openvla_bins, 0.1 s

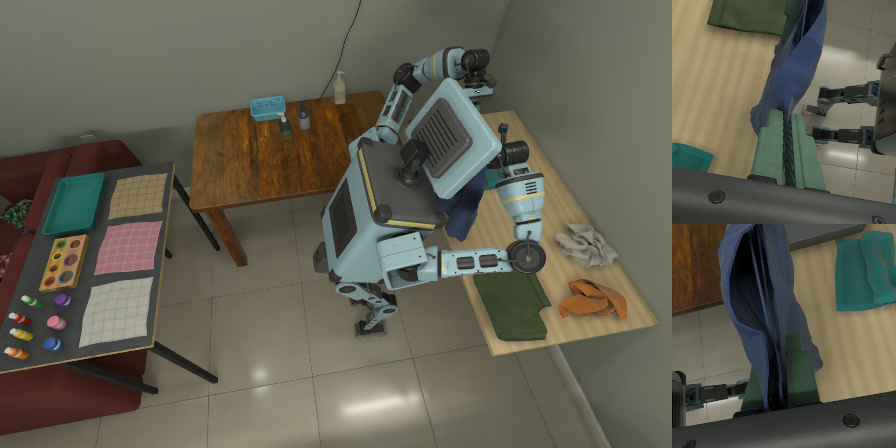R 516 -242 1261, -6 -15 99, 99 -14 4, 7. L 497 -366 1277, 11 92 37, -99 14 -5, 5. Base. Camera 2207, -4 -55 -83

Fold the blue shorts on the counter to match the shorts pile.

123 129 128 128 128 128 15 123 128 128 128 128 128 0 128 128 128
